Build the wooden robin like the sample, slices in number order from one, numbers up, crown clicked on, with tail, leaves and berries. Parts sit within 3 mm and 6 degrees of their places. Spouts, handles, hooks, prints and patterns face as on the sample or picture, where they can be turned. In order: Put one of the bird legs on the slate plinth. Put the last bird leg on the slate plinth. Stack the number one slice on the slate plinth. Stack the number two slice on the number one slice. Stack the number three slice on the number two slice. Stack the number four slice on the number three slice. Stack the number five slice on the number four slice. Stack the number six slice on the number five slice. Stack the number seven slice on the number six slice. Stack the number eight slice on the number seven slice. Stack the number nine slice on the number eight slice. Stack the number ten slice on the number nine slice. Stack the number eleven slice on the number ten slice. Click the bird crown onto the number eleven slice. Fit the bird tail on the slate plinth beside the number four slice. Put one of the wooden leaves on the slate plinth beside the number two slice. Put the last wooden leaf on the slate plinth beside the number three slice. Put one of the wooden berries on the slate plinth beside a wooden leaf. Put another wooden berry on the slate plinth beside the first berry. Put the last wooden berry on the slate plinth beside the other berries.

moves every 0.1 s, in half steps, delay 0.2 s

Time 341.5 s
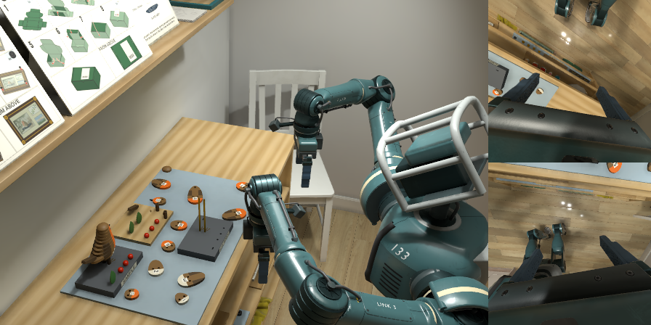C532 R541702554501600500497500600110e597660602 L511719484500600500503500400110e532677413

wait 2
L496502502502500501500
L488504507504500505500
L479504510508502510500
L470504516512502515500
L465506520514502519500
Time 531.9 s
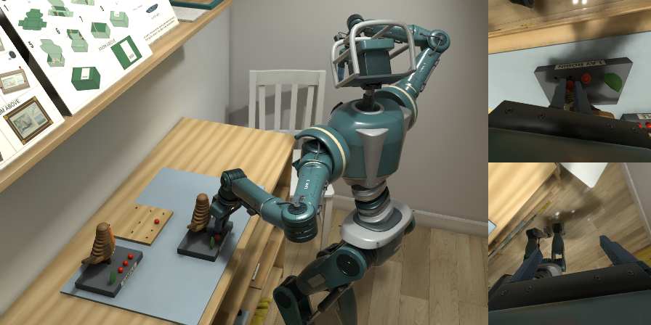C532 R603702721501600500569500573110e676661715 L482769580479596517438500422016e535707509

L478500507e477506509 B489494500
L479500506e480502508 B491495500
L485500504e487502506 B493496500
L491500503 B495498500
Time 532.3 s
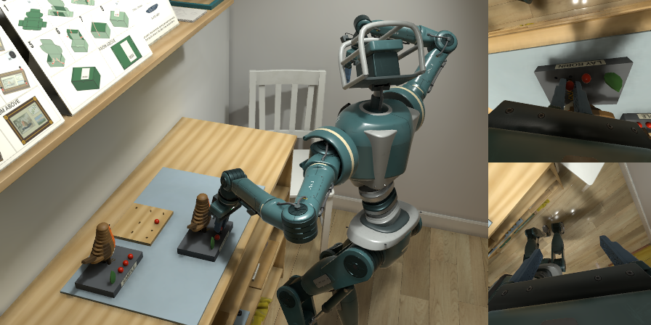C532 R609702719501600500569500573110e683662713 L482770580479596517438500422016e536708509

hold
hold
hold
hold
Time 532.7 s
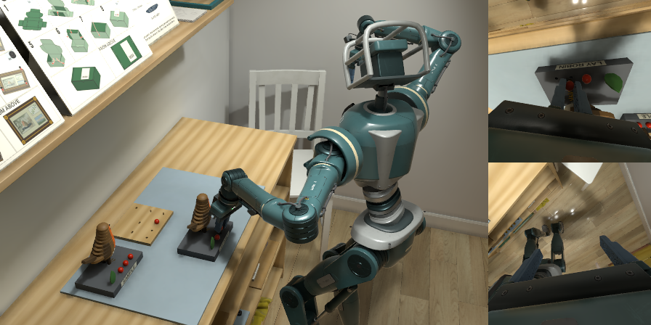C532 R611702718500600500569500573110e684661713 L482769580479596517438500422016e536708509

L500500500
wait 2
L503506499
L504512498500496500500
L501512498500478500500
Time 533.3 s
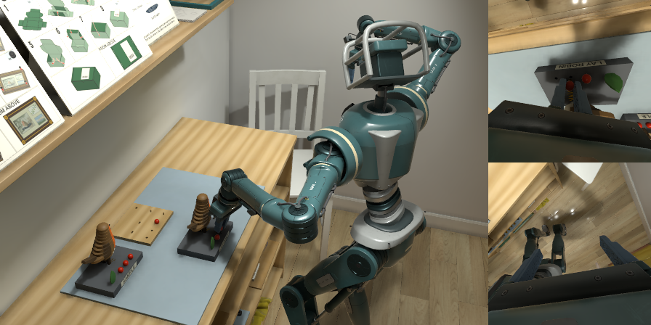C532 R611702719501600500569500573110e684661713 L482770580479596517438500422016e536708509

L500506500500460500500
L500506500500448500500
L501508498500448500500e486508507
L501506498500468500500e489506505
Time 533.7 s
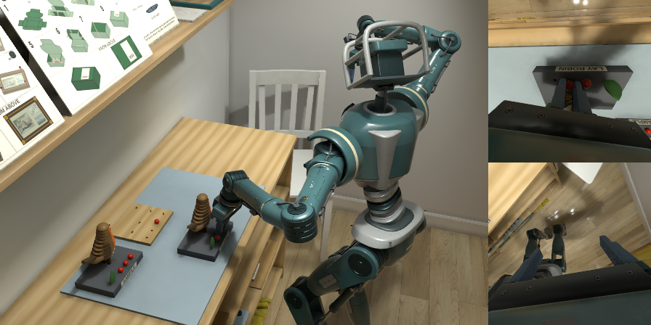C532 R611702719501600500569500573110e684661713 L482771579476596512455500411016e534707510

L500504500501488498500
hold
hold
hold
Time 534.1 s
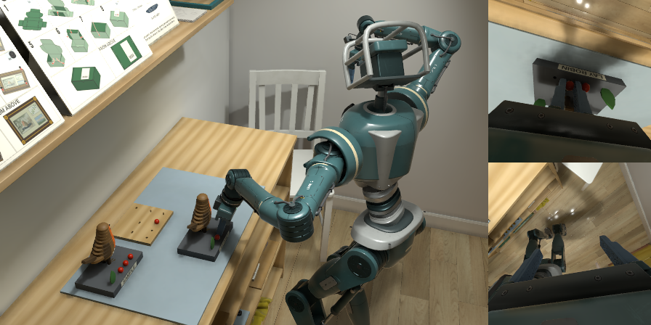C532 R611702719501600500569500573110e684662713 L482772579474596508473501404016e533708510

L500516500500504500500
L498526499500508500500
L498526499
L498522499499504497500
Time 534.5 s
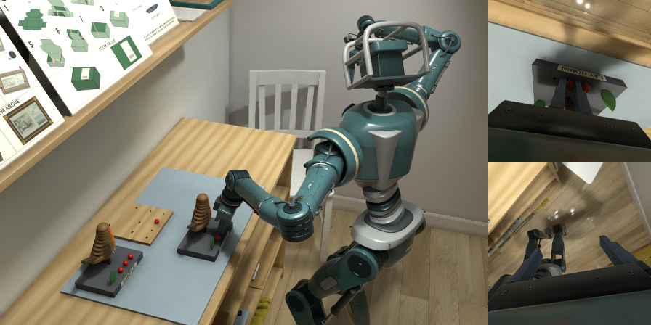C532 R611702719500600500569500573110e684661713 L482773579474596508472501404016e533708510

hold
hold
L500512500
L500504500
L500502500
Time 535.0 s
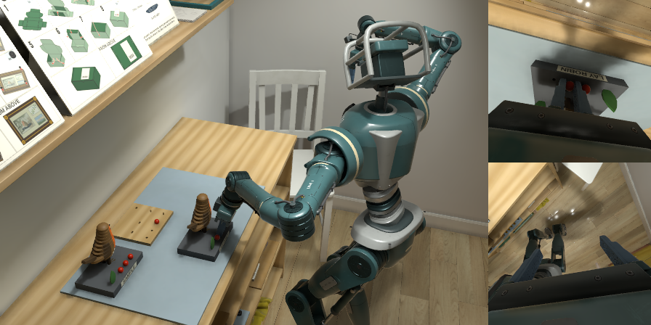C532 R612702719500600500569500573110e684661713 L482773579474596509470501405016e533707510

hold
hold
hold
L500502500500500500510
L500502500500500500503
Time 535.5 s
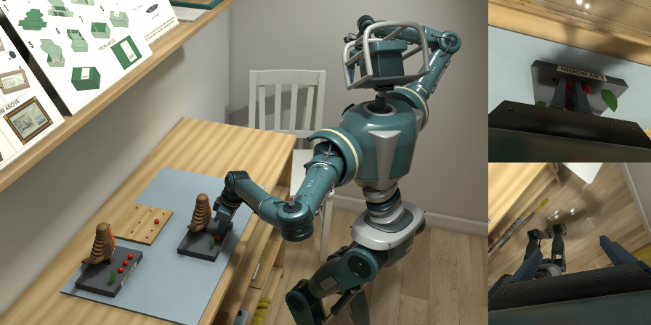C532 R611702719501600500569500573110e684661713 L482773579475596509470501405016e533707510

hold
hold
hold
hold
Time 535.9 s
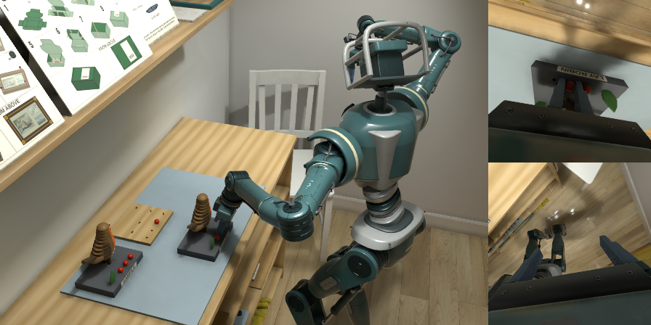C532 R611702719501600500569500573110e684661713 L482773579475596509470501405019e533707510

hold
L500478500
L500452500e509508497
L500420500e509512497
L497398501e500508500
L489384502500498500500e479504510
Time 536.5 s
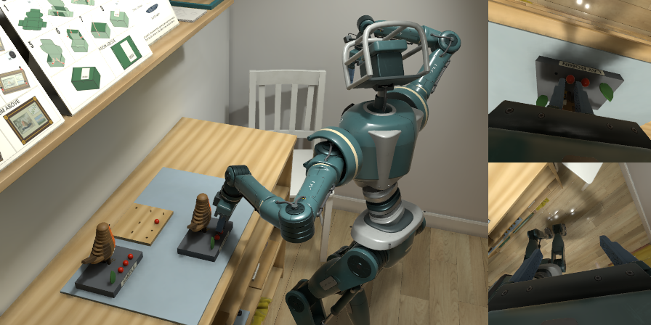C532 R611701719501600500569500573110e684661713 L482766579475596509470501405019e534708510

L477382506500494500500e459500518
L453394512498490499500e433492532
L428414522498488499500
L404454529500488500500
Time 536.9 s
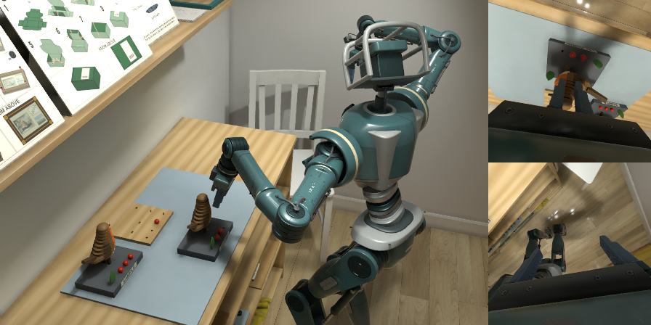C532 R611701719501600500569500573110e684662713 L479742580474596508473501404019e530709511

L389490534500488500500
L385526532500488500500
L390550532499488502500
L399570529499488502500
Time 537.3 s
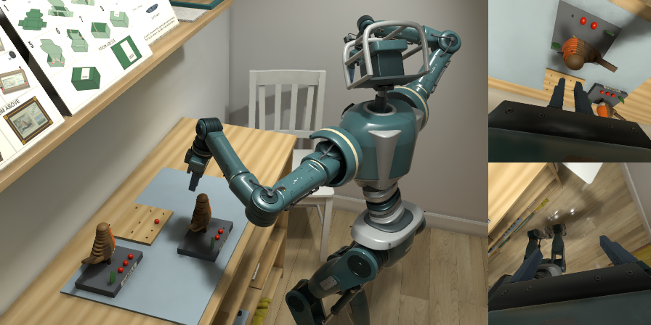C532 R611702719501600500569500573110e684661713 L456735587475597506483501402019e510704525

L408584526501488503500
L421594522501488503500
L434598516501488503500
L455590511499492502500
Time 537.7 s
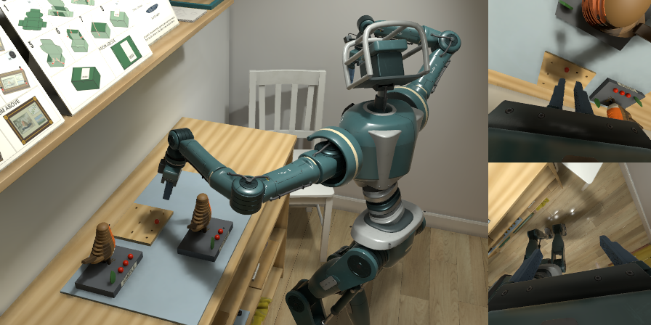C532 R611702719501600500569500573110e684661713 L438749592474597504491501400019e502704533

L475576505499496502500
L489552502
L496534499e496498502
L500516500
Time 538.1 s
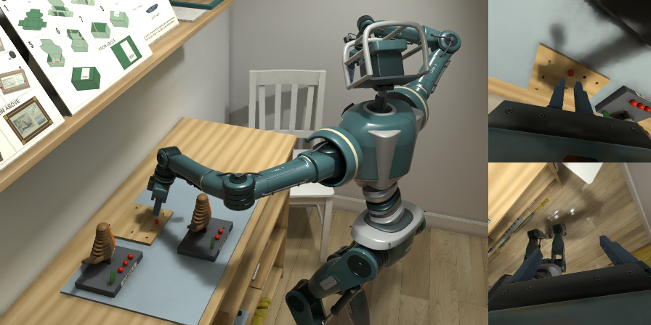C532 R611702719501600500569500573110e684661713 L429766594474597502496501400019e497707541

L500504500
hold
hold
hold
L500516500500500500506
